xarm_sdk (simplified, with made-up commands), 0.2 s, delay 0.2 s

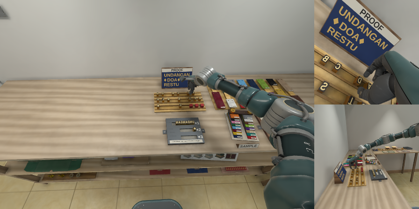R 700 -236 62, 0 0 -100, 100 0 0, 13, tips 15 27 124, 15 67 125, 6 43 74, -10 40 66, -22 39 60. Base. Camera 130 -8 651, 62 -3 -78, -5 -100 0
arm.set_servo_cartesian([700.4, -235.5, 61.6, -180.0, -0.2, 89.7])
arm.set_gripper_position(112)
arm.move_thumb(15.1, 27.1, 124.1)
arm.move_index(15.4, 66.6, 125.5)
arm.move_middle(5.9, 43.1, 73.9)
arm.move_ring(-9.8, 39.9, 66.0)
arm.move_little(-21.6, 38.8, 59.6)
base.move(0.0, 0.0, 0.0)

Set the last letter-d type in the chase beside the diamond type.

arm.set_servo_cartesian([702.4, -234.6, 57.3, -180.1, 0.0, 89.8])
arm.move_thumb(15.3, 26.9, 124.1)
arm.move_index(15.3, 66.7, 125.5)
arm.move_middle(5.8, 43.2, 74.2)
arm.move_ring(-9.8, 40.0, 66.1)
arm.move_little(-21.4, 38.8, 59.5)
